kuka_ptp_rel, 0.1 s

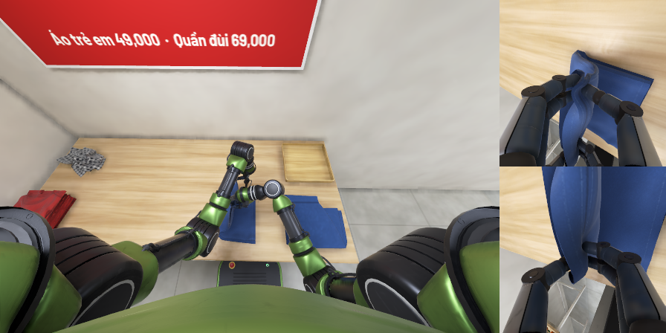R joints -23 -9 110 63 -73 109, 378 71 959, 0 48 -88, 1 -88 -48, 0, tips 0 -8 141, 12 7 144, -12 8 144. L joints -24 15 93 11 -103 116, 517 71 957, 1 47 -88, 0 -88 -47, 0, tips 0 6 141, 12 -12 145, -12 -11 145. Torso joints 727. Base. Head 0 57. Camera 103 -3 1719, 54 0 -84, 0 -100 0

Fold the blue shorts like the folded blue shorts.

R: PTP_REL {A1 0.11, A2 -0.04, A3 0.03, A4 0.08, A5 -0.08, A6 -0.08}
L: PTP_REL {A1 -0.08, A2 0.04, A3 -0.06, A4 -0.05, A5 0.01, A6 0.07}
L: GRIP(0.0)
